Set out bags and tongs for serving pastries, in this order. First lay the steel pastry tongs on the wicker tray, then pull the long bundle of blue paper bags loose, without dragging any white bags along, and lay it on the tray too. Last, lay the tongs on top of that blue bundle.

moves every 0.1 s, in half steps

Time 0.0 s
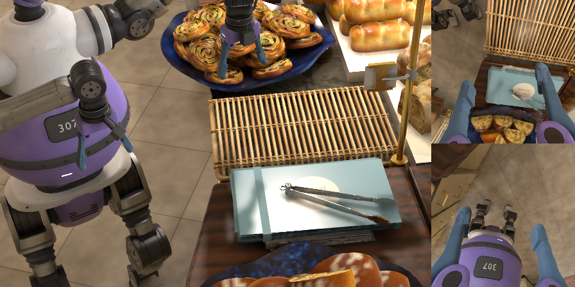C542 R422779551500600500411500453100e346741531 L503765611500600500588500547100e495712691

hold
R500494500 L500494500
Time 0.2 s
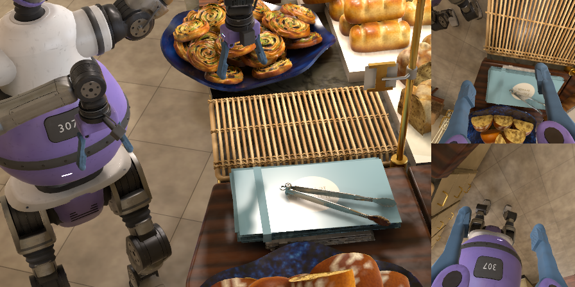C542 R422779551500600500411500453100e346740531 L503765611500600500588500547100e495712691

R500480500e500482500 L500482500e500482500
R500464500e500464500 L500464500e500464500
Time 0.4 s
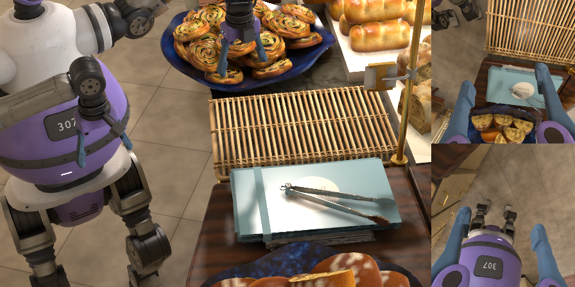C542 R422776551500600500411500453100e346739532 L503762611500600500588500547100e495710691

R500454500e500456500 L500454500e500456500
R500452500e500456502 L498452500e498456500
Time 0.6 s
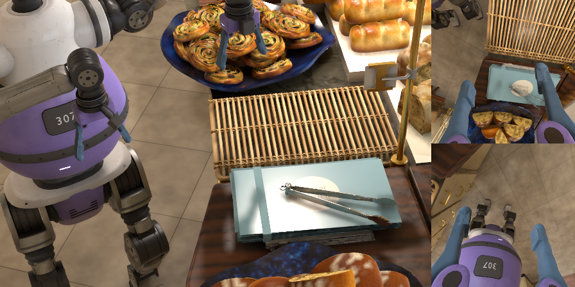C542 R422770551500600500411500453100e346734532 L503756611500600500588500547100e495705691

R500456500e500458500 L500456500e498458500
R500466500e500462500 L500464500e502462500
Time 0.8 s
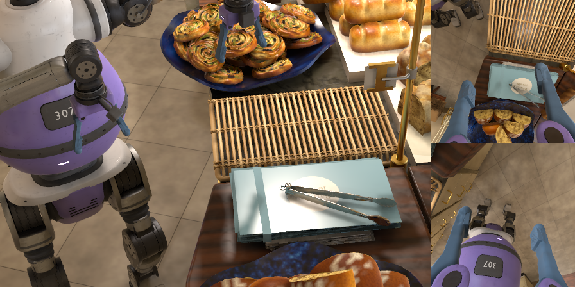C542 R422766551500600500412500453100e347729532 L503751611500600500588500547100e495700691

R500478500e500472498 L500478500e504470499
Re500490498
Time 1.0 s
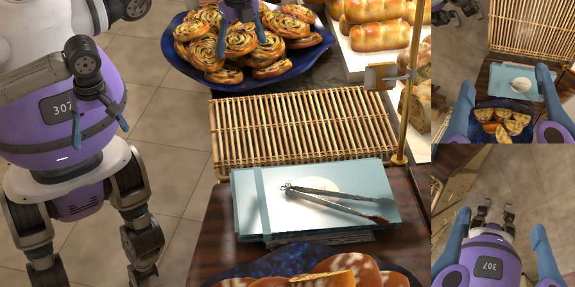C542 R422764551500600500411500453100e346725531 L502749611500600500588500547100e495697691

hold
hold
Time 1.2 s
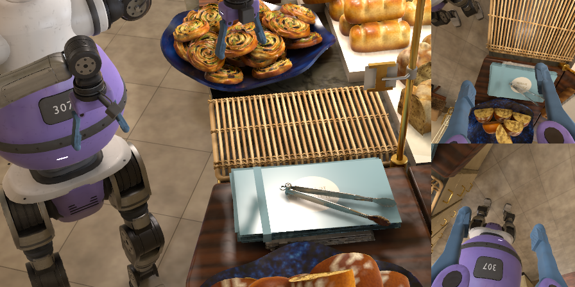C542 R422764551500600500412500453100e346726531 L502750611500600500588500547100e495697691

R500498500
hold
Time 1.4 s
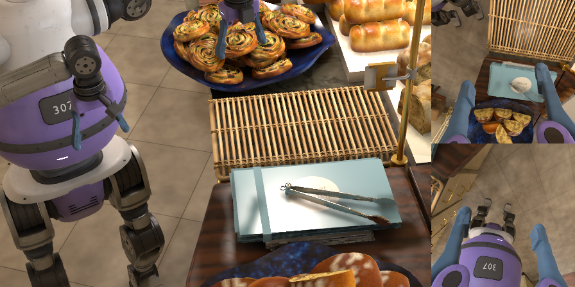C542 R422764551500600500411500453100e346726531 L503750611500600500588500547100e495697691

L502500500
L508502501498502498500
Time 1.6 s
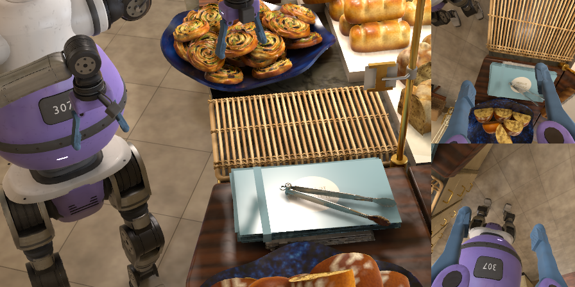C542 R422764551500600500411500453100e346726531 L503750611500600500588500547100e495697691

L521504505497506496500
L536506511495510495500
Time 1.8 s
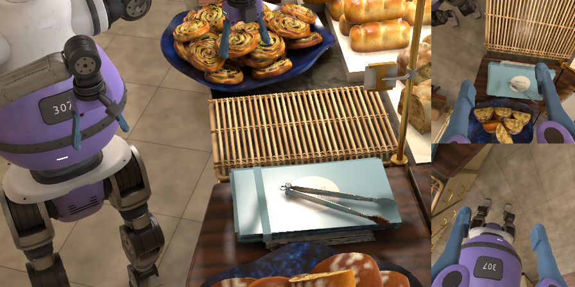C542 R422764551500600500411500453100e346726531 L505750612501600499589499545100e496698692

L548510514493514493500
L561516516493518491500e510536527
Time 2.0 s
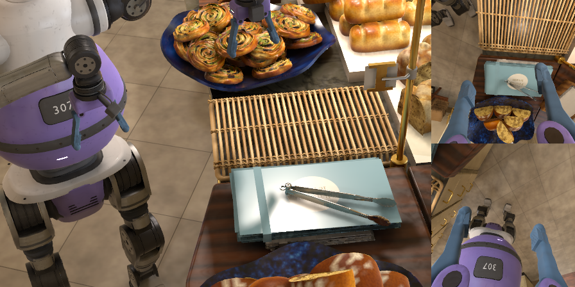C542 R422764551500600500411500453100e346726531 L512752614504600495592498539100e497702695

L573524520492524489500e512546529
L580532524494528485500
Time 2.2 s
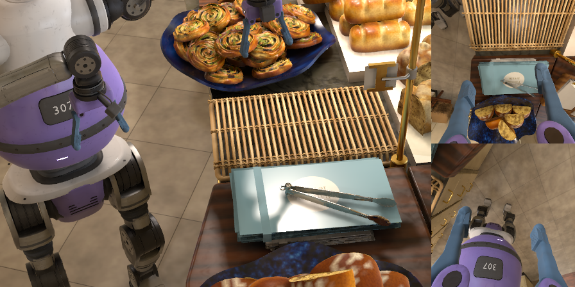C542 R422764551500600500411500453100e346726531 L518754615507599492595496532100e498707698

L584542525496532482500
L586552523497536480500
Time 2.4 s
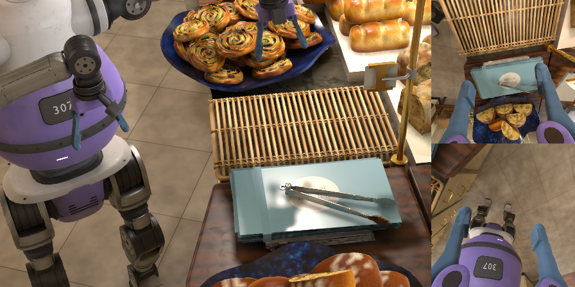C542 R422764551500600500411500453100e346726531 L530760619513598488598489517100e500715701

L585564517501542480500e519590518
L580572509505546477500e521600503
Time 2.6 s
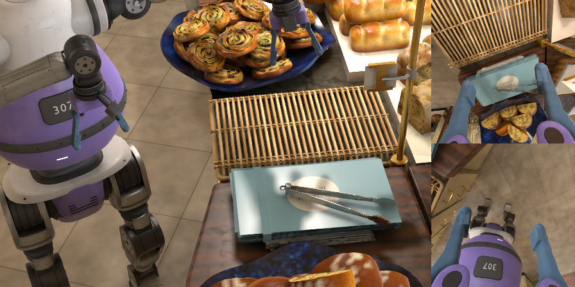C542 R422764551500600500411500453100e346726531 L537765620517598486598483505100e503725703

L572582498509550477500e518600496
L560586484513554474500e516600482
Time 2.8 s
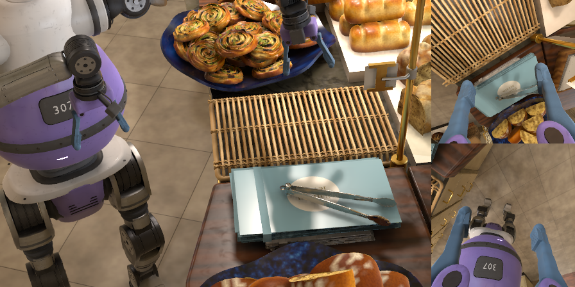C542 R422764551500600500411500453100e346726531 L545774620523596485596475485100e505736702

L550586467517560474500e514600468
L539582448521564473500e512598452
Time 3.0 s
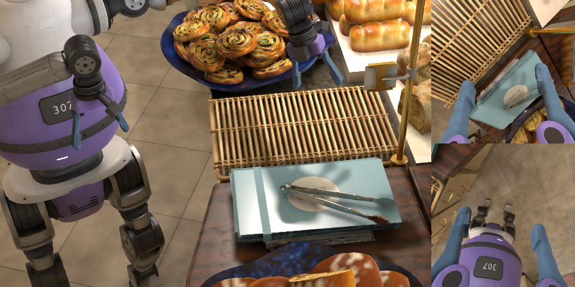C542 R422764551500600500411500453100e346726531 L552786616530594485584467457100e506747698

L527574430522566471500
L515566417524566469500
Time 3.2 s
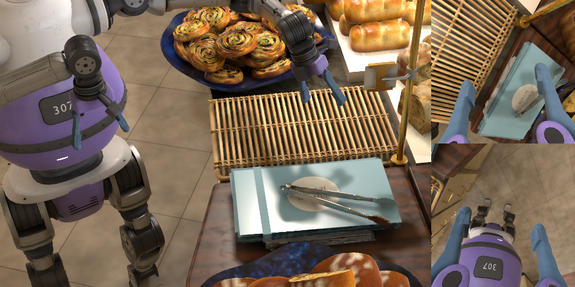C542 R422764551500600500411500453100e346726531 L554794607536592485566463434100e507758691

L505550404526566466500
L494534396527566464500
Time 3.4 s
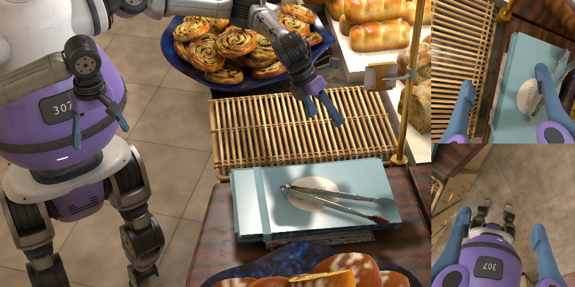C542 R422764551500600500411500453100e346726531 L554799596544589484542464417100e508765683

L485520391527564464500e494550414
L479506390527562464500e490542415
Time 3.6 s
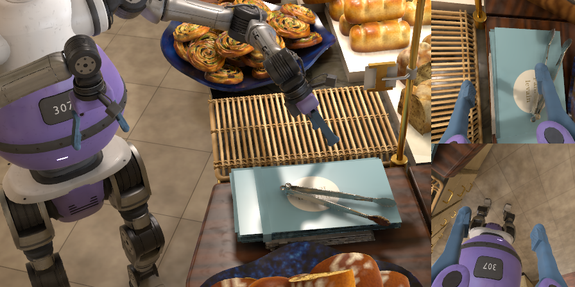C542 R422764551500600500411500453100e346726531 L552801584551584482516470406100e507771673

L473494393525556464500e489530419
L471484401523548465500e488520425
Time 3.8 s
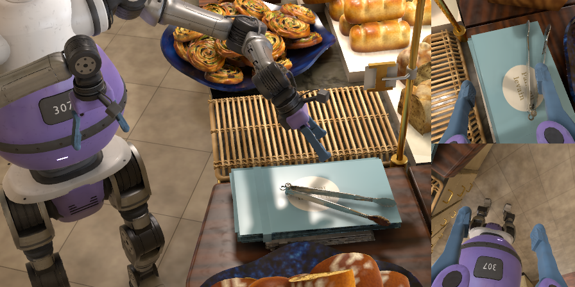C542 R422764551500600500411500453100e346726531 L549800572558579479492479402100e506774664

L470478411520542467500e489512435
L472474425516536472500e489508445
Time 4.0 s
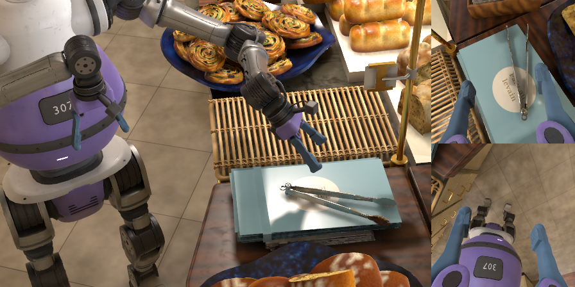C542 R422764551500600500411500453100e346726531 L546797563564573475475489404100e505775656

L474476441515528476500e490504455
L480482456512520482500e493500467
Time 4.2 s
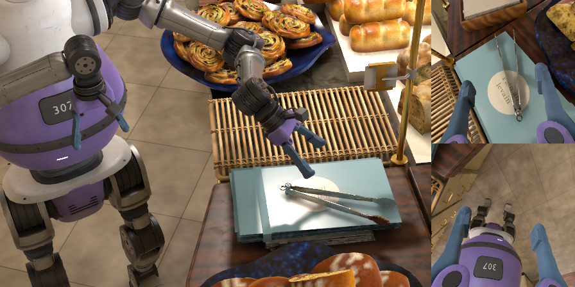C542 R422764551500600500411500453100e346726531 L543795557567569473465497406100e504776651

L486488472507512489500e495500480
L494494487501506496500e497500492
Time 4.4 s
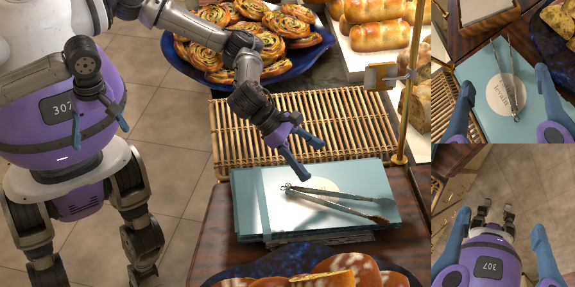C542 R422764551500600500411500453100e346726531 L542794554569567472462500408100e503776648

hold
hold
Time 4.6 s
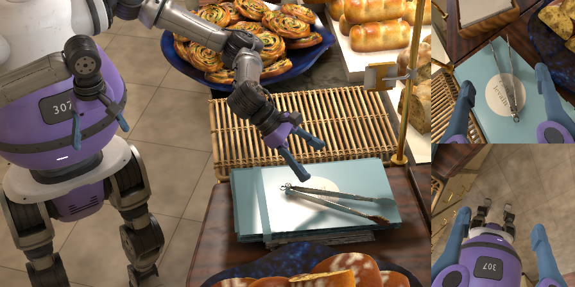C542 R422764551500600500411500453100e346725531 L542794554568567472462500408100e503776648

L500500500
hold
L506512497500500500466
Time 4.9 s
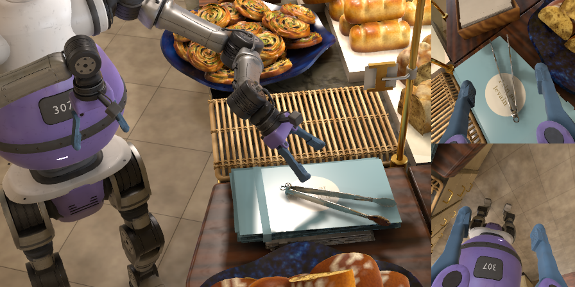C542 R422764551500600500411500453100e346726531 L542794554568567471462500408100e503776648

L518536496
L529562492
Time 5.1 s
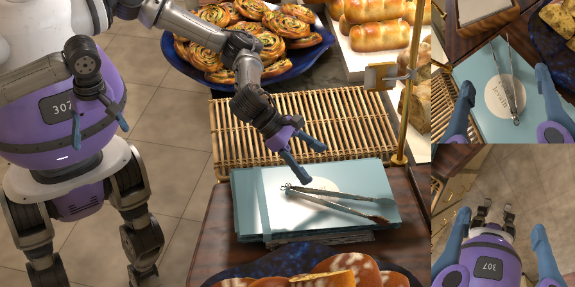C542 R422764551500600500411500453100e346726531 L544797554568567472462500408097e502777648

L537578487500498498500
L535578487
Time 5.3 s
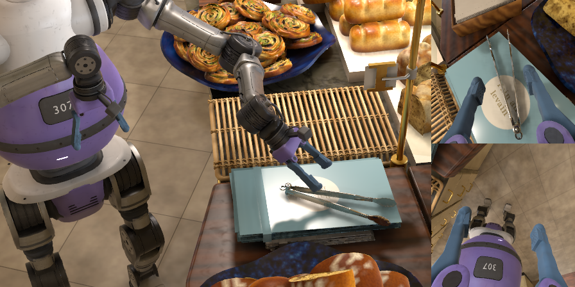C542 R422764551500600500411500453100e346726531 L548806552569567472462500407066e501779647

L525572491
L515560494
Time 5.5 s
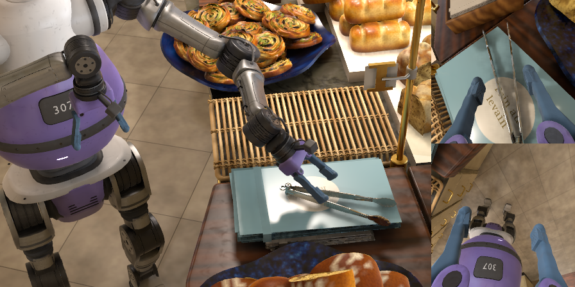C542 R422764551500600500411500453100e346725531 L551814551569567472463501407066e500781645

L506546497
L502528500
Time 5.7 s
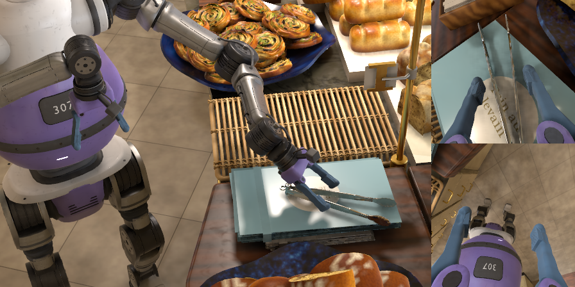C542 R422764551500600500411500453100e346725531 L552818551569567472463500407066e499782645

L500510500
hold
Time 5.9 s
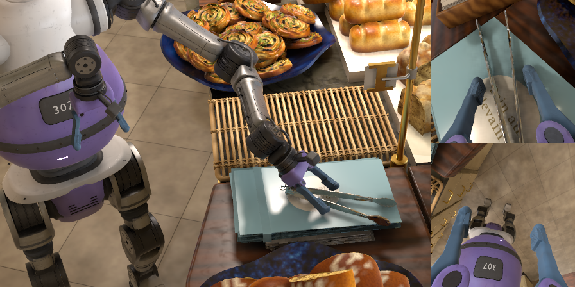C542 R422764551500600500411500453100e346725531 L552821551569567472462500407066e498783645

L500500500
hold
L500500500500500500460
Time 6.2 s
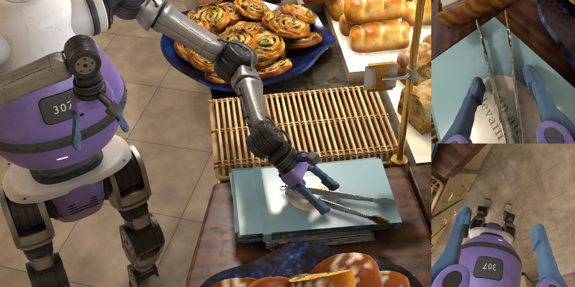C542 R422764551500600500411500453100e346726531 L552821551569567472462500407066e498783645

L500500500500500500460
L500500500500500500460
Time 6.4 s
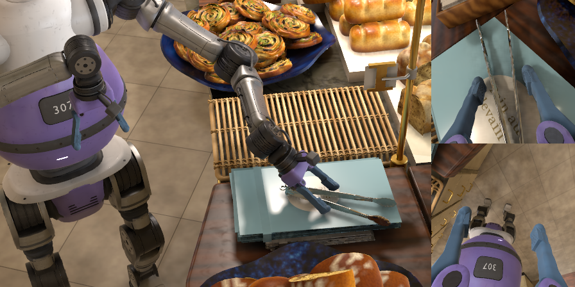C542 R422764551500600500411500453100e346726531 L552821551569567472462500407054e498783645

L500500500500500500460
L500500500500500500460
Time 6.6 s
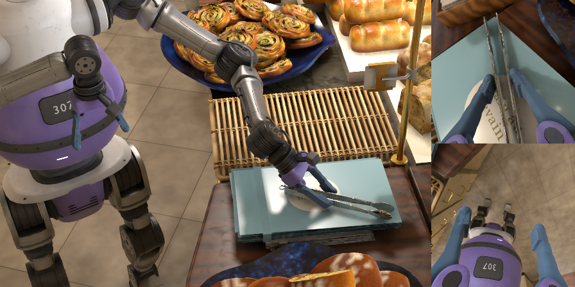C542 R422764551500600500411500453100e346726531 L552821551569567472462500407020e498783645

L500498500500500500490
L498498500500500500494
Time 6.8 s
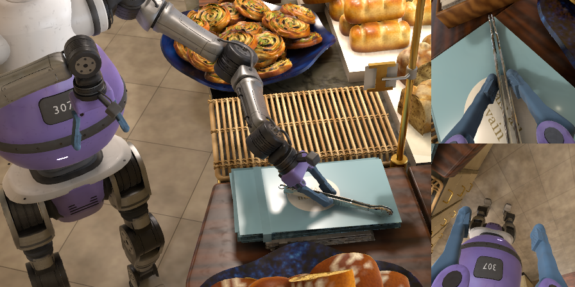C542 R422764551500600500411500453100e346726531 L552821551569567472462500407016e498783645

L500498500500500500493
L500500500500500500493
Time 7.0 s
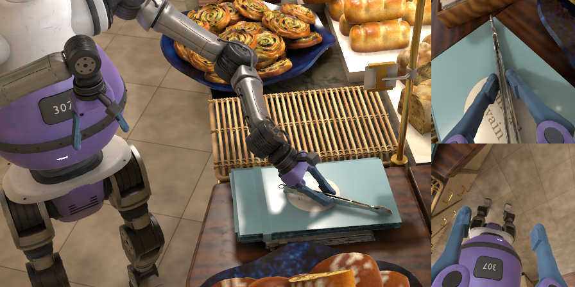C542 R422764551500600500411500453100e346726531 L552821551569567472462500407011e498783645

L500500500500500500494
L500488500500500500494
